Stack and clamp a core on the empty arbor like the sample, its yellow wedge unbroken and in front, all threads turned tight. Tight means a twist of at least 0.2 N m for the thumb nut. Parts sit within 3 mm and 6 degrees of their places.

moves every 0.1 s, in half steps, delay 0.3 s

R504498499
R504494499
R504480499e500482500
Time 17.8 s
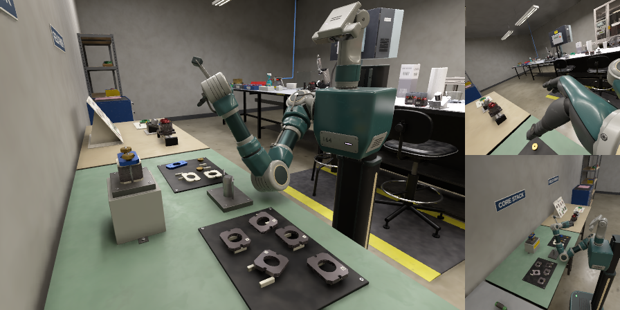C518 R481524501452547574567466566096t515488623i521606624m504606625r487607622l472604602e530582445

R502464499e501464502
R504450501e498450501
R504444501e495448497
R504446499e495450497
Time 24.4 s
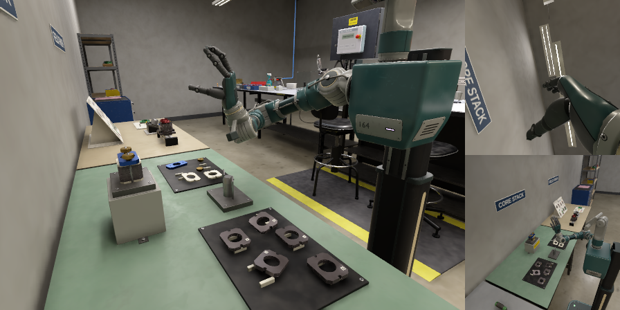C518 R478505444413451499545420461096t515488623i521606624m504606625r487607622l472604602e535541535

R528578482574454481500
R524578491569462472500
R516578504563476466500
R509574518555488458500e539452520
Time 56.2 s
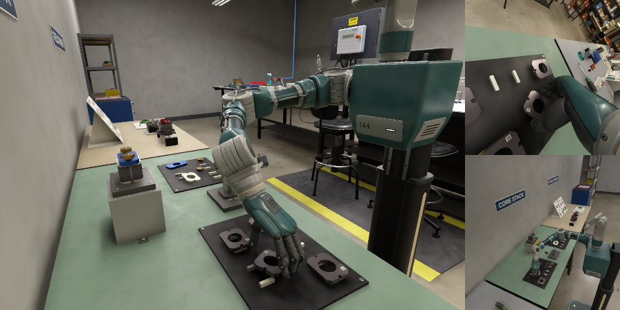C518 R519593363487599493584508447065t515508624i521588625m504587625r487589622l472591609e507529456

Rt500505500i500495500m500494500r500495500l500495501
R501506498t500511500i500489500m500488500r500489500l500489501
Rt500511500i500488500m500488500r500488500l500488500
Rt500511500i500488500m500488500r500488500l500490499
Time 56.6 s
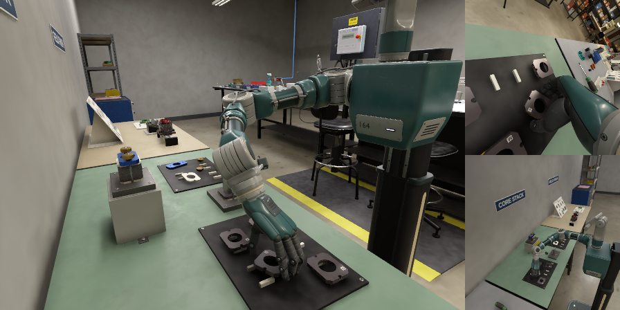C518 R519593363487599493584507447066t515506624i521588625m504587625r487588622l472590609e507530456

Rt500497500i500489500m500500499r500499500l500497499
Rt500505499i501500500m500499499r500499500l500499500
Rt500512499i500499500m500499499r500499499
Rt500518498i500498499m500496499r500497499
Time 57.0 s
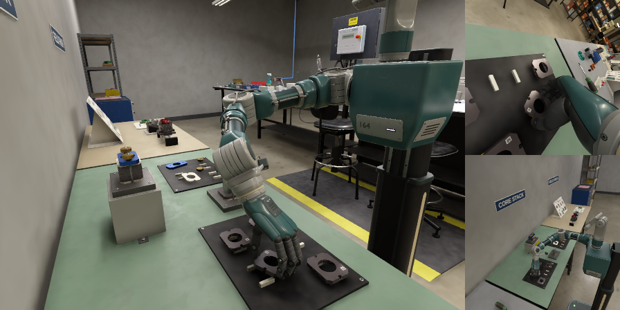C518 R519593363487599493584507447052t515511625i521579626m504578626r487577622l472576609e507530456

Rt500515498i500496499
Rt500516498i500493499m500493499r501497500l500498500
hold
Rt499515498
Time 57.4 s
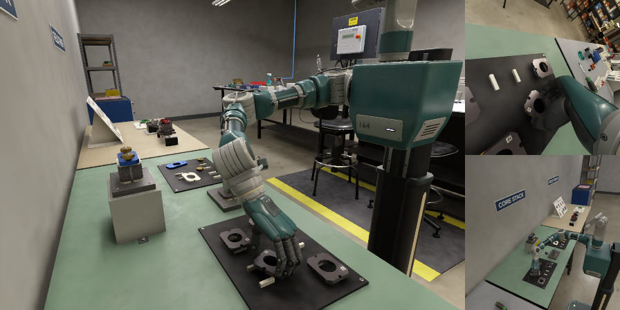C518 R519593363487599493584507446052t516513624i521580625m504579625r487578622l472577609e507530456

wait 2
R500490500
R500474500501504502500
R502450499498518499500
R502432501497532497500e490456532
R501418510495548495500
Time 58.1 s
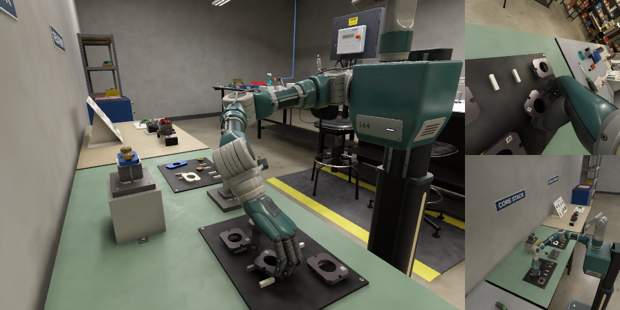C518 R518592363487599493584508446051t516513624i521579625m504579625r487578622l472575609e506529457

R497414519494558493500
R491428540494564493500
R484446561496566493500e500444589
R478470583496566493500
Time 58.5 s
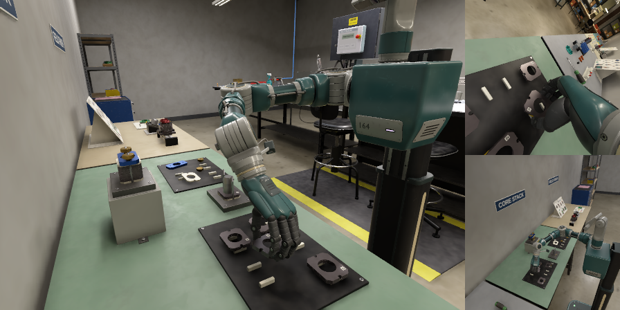C518 R518579365488599494568504426051t516513624i521579625m504579625r487578622l472575609e504519466

R475484596495566491500
R474496605495566491500t498515498
R474498605496566493500
R474500605498566492500
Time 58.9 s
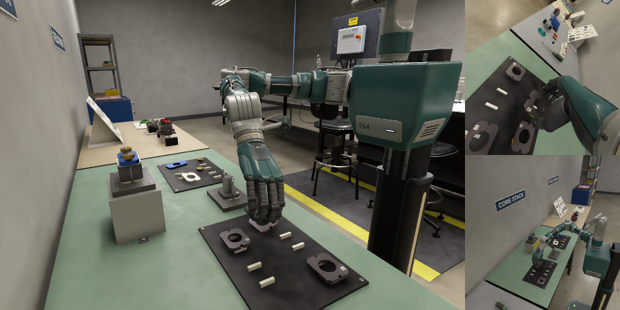C518 R514569378490599495528498404051t516513624i521579625m504579625r487578622l472575609e505509487

R472498606498566492500e543504602
R472498608500566494500e547506595
R472498608500566494500e552510587
R472498606500566494500e554514582
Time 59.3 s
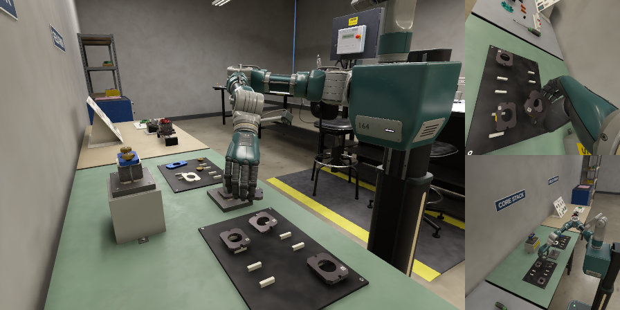C518 R507569400494600496481495402051t515513624i521579625m504579625r487578622l472575609e512510510

R472500606500566494500e556514574
R472500601503564495500e551514564
R475502594503558495500e551510556
R481508572501544496500
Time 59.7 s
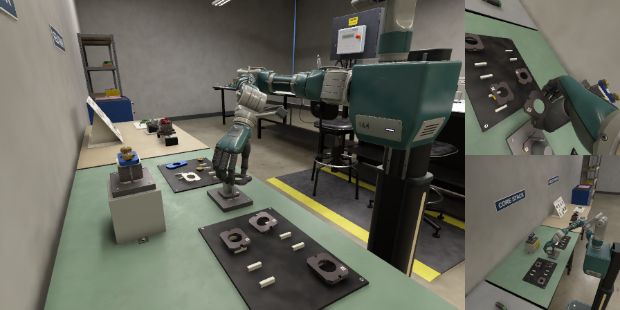C518 R500569423497600497438495422051t515513624i521579625m504579625r487578622l472575609e523512528

R488512547501530498500
R496506522
R500502506502504499500
hold
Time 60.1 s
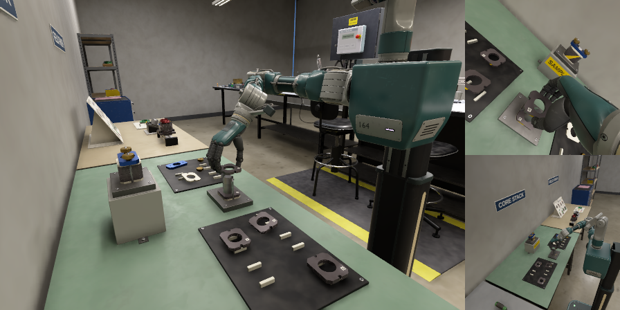C518 R495570440499600497414498449051t515513624i521579625m504579625r487578622l472575609e531514536

hold
R504506499500502500500
R504512499498504499500
R506516498
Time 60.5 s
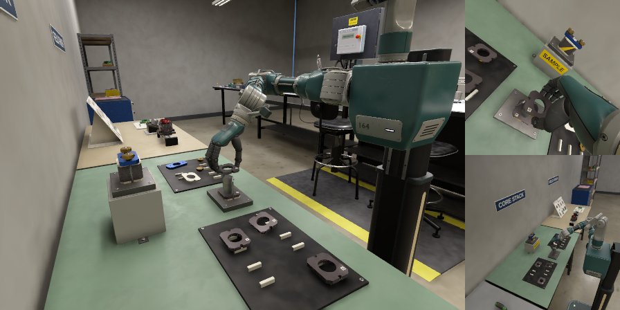C518 R495571442500600498412499452051t515513624i521579625m504579625r487578622l472575609e531514537

R504514499
R504518499
R502520499
R502520499
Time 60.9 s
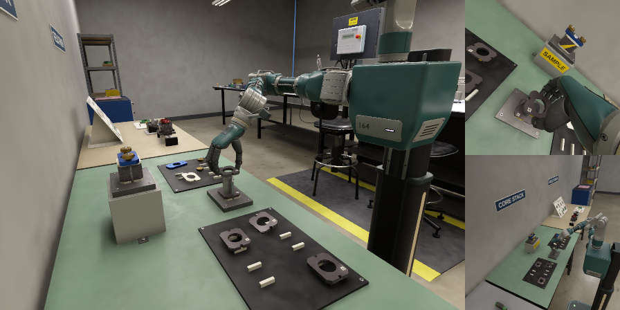C518 R495574442500600497411499454051t515513624i521579625m504579625r487578622l472575609e531515537

R504520499
R504520499
R504518499
R504512499
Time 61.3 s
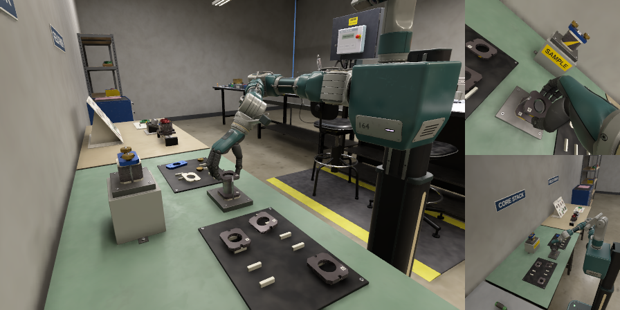C518 R495578442500600497411499454051t515513624i521579625m504579625r487578622l472575609e531516536

hold
hold
hold
hold
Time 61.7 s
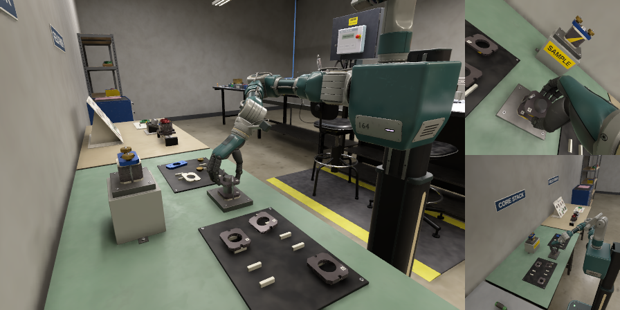C518 R495582442500600497411499454051t515513624i521579625m504579625r487579622l472575609e530517536

R504516499
R504534499
R504540499
R504530501
R504514501
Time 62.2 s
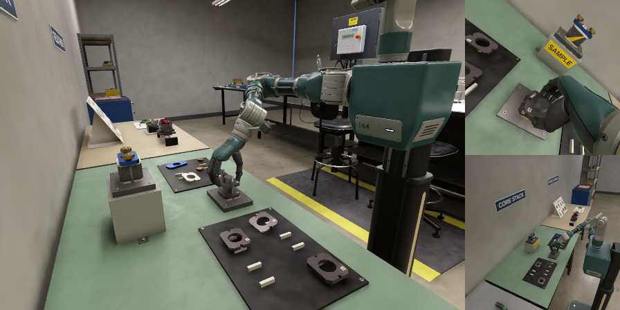C518 R495585442500600497411499454051t515513624i521579625m504579625r487579622l472575609e530518535

hold
hold
R504500499t500511499i500495500m501495499r500497499
Rt500504500i500498500m500498500r500499500
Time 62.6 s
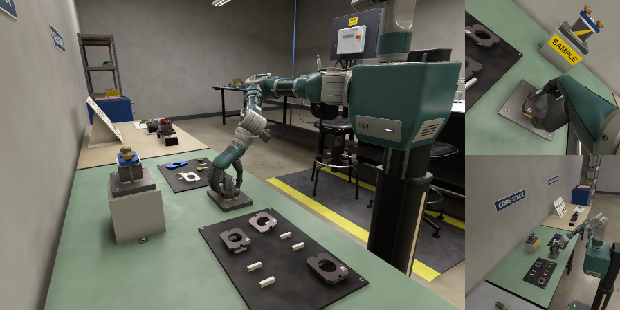C518 R495589442500600497411498454051t515513624i521579625m504579625r487579622l472575609e529519535

Rt500499500i500501500m500501500r500501500l500501500
Rt500499500i500501500l500502500
Rt500498500i500502500m500502500r500502500l500503500
R502494499t500498500i500502500m500502500r500503500l500503500
R502470499t500495500i500506500m500506500r500508500l500507500
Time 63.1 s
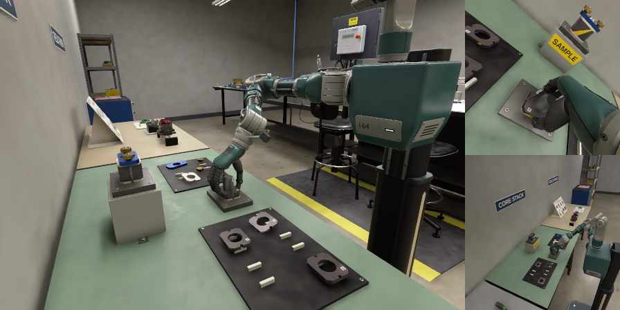C518 R495589442500600497411499454054t515512624i521581625m504580626r487580622l472575609e529519535

R501440498t500490500i500510500m500511500r500512500l501514499
R503404495t500489500i500511500m500511500r500512500l501514498
R508386485e505470505
R530404452497498505500t500497500e477470477
